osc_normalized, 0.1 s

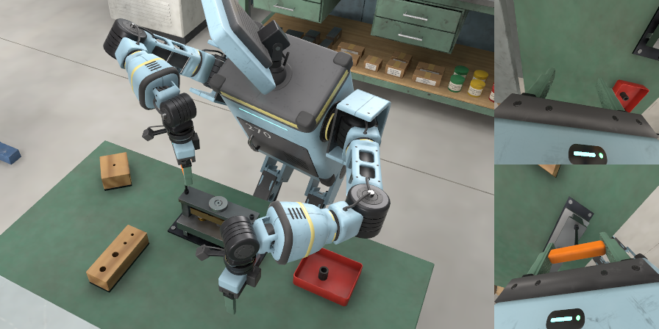R 417 -86 238, -1 -1 -100, -59 -81 1, 83. L 615 256 185, 0 0 -100, -99 -17 0, 78. Base. Camera 1128 655 1212, -58 -43 -69, -60 80 0

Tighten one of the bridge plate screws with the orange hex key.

[0.003, 0.002, 0.000, -0.007, 0.000, -0.299, -0.33, 0.000, 0.000, 0.000, 0.000, 0.000, 0.000, -0.42, 0.000, 0.000, 0.000]
